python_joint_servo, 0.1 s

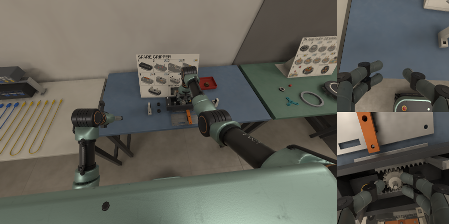R joints 45 -7 46 -5 -91 -76, 635 -165 868, 0 0 -100, 16 99 0, 25, tips 0 -21 145, 12 20 146, -12 22 146. L joints -3 8 125 7 -93 94, 482 260 947, 48 0 -88, 0 -100 0, 31, tips 0 24 145, 12 -24 146, -12 -24 146. Torso joints 781. Base. Camera 124 -6 1530, 54 -5 -84, -10 -100 0
right.servo_j([0.787, -0.128, 0.800, -0.087, -1.584, -1.322])
right.gripper.move(0.025)
right.move_thumb(0.000, -0.021, 0.145)
right.move_index(0.012, 0.020, 0.146)
right.move_middle(-0.012, 0.022, 0.146)
left.servo_j([-0.046, 0.133, 2.183, 0.114, -1.631, 1.647])
left.gripper.move(0.031)
left.move_thumb(0.000, 0.024, 0.145)
left.move_index(0.012, -0.024, 0.146)
left.move_middle(-0.012, -0.024, 0.146)
torso.move(0.781)
base.move(0.000, 0.000, 0.000)

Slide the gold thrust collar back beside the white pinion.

right.servo_j([0.786, -0.121, 0.867, -0.082, -1.652, -1.376])
right.gripper.move(0.028)
right.move_thumb(0.000, -0.023, 0.145)
right.move_index(0.012, 0.021, 0.146)
right.move_middle(-0.012, 0.021, 0.146)
left.servo_j([-0.047, 0.133, 2.183, 0.113, -1.631, 1.646])
